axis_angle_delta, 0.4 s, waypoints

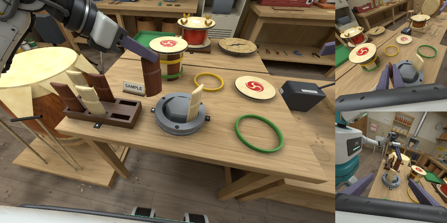R 381 -291 277, 17 92 -36, 98 -12 16, 128. L 516 93 221, 49 -59 -64, -77 -64 -1, 13. Base. Head 6 49. Camera 147 8 403, 65 6 -76, 10 -100 0

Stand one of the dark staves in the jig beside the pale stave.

right position: 0.0 0.0 0.0
left position: 1.0 -5.9 0.0; rotation: -0.01 0.01 1.00 25.8; gripper: 0.0
base: 0.0 0.0 0.0
